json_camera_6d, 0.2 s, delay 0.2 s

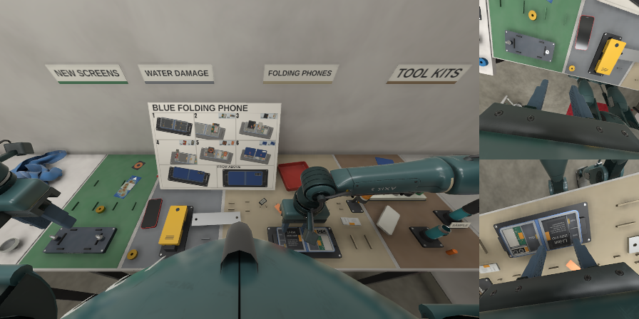R 168 208 487, 0 74 67, -100 0 0, 53. L -385 130 333, 1 70 72, 100 -1 0, 43. Base. Head 0 46. Camera 1360, 0 -69 -72
{"right": {"position": [0.168, 0.208, 0.487], "rotation": [0.001, 0.669, -0.743, -1.000, -0.002, -0.003], "gripper": 0.053}, "left": {"position": [-0.385, 0.130, 0.333], "rotation": [-0.009, -0.717, 0.697, 1.000, -0.012, 0.001], "gripper": 0.043}, "base": [0.000, 0.000, 0.000], "head": [-0.001, 0.803]}

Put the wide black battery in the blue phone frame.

{"right": {"position": [0.168, 0.209, 0.484], "rotation": [0.001, 0.674, -0.739, -1.000, -0.001, -0.002], "gripper": 0.053}, "left": {"position": [-0.385, 0.130, 0.333], "rotation": [-0.009, -0.717, 0.697, 1.000, -0.012, 0.001], "gripper": 0.043}, "base": [0.000, 0.000, 0.000], "head": [0.001, 0.801]}
